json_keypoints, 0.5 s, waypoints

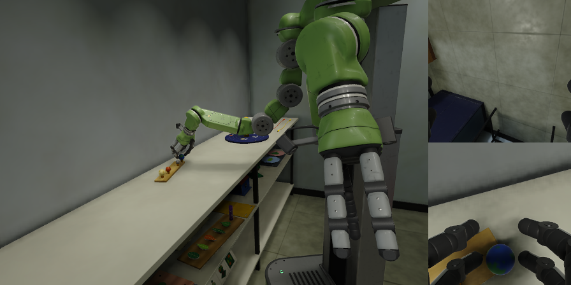R 607 -369 55, 41 -42 -81, -71 -70 0, 37, tips 18 -27 147, 18 26 147, -18 27 147, -18 -26 147. L 293 675 246, 4 49 -87, -54 -72 -44, 126, tips 18 74 147, 18 -74 147, -18 -74 147, -18 74 147. Base. Camera 470 925 437, -3 -97 -25, -100 5 -7
{"right": {"points": [557.5, -319.2, 152.6, 627.3, -349.0, 55.4, 586.8, -389.1, 55.3], "thumb": [18.4, -26.8, 146.8], "index": [18.4, 26.1, 147.0], "middle": [-18.4, 26.8, 146.6], "ring": [-18.4, -26.1, 147.1]}, "left": {"points": [288.1, 615.6, 350.3, 253.5, 622.2, 214.4, 332.3, 727.5, 277.9], "thumb": [18.4, 74.0, 146.6], "index": [18.4, -74.1, 146.5], "middle": [-18.4, -74.1, 146.5], "ring": [-18.4, 74.1, 146.5]}, "base": [0.0, 0.0, 0.000]}

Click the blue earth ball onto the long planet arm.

{"right": {"points": [558.4, -319.5, 145.7, 620.4, -356.4, 48.1, 594.5, -382.1, 48.2], "thumb": [18.4, -15.5, 146.8], "index": [18.4, 15.1, 147.0], "middle": [-18.4, 21.8, 146.7], "ring": [-18.4, -19.5, 147.2]}, "left": {"points": [288.0, 615.3, 350.5, 253.4, 622.0, 214.5, 332.2, 727.3, 278.1]}, "base": [-0.1, -0.2, 0.000]}
